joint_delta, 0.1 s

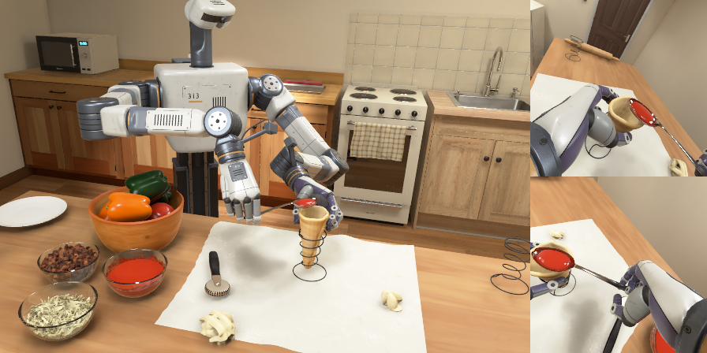R joints 94 21 -88 76 -111 71 -112, 679 -31 158, -9 19 -98, 99 -9 -11, 2, tips 18 34 106, 18 60 107, 6 43 74, -10 40 66, -22 39 60. L joints 44 28 -49 105 -6 -72 133, 687 116 136, 75 -51 -43, -57 -83 0, 59, tips 15 -10 124, 24 -83 126, 6 -83 125, -10 -41 63, -21 -39 57. Torso joints 714. Base. Camera 1497 -317 609, -87 33 -37, 34 94 3

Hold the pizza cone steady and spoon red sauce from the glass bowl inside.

R517480490484499528490499t500500500i501498499m501501501r500500499l500500501 L500501500501500500500485t501497500i500503500m500500500r500500500l500500500
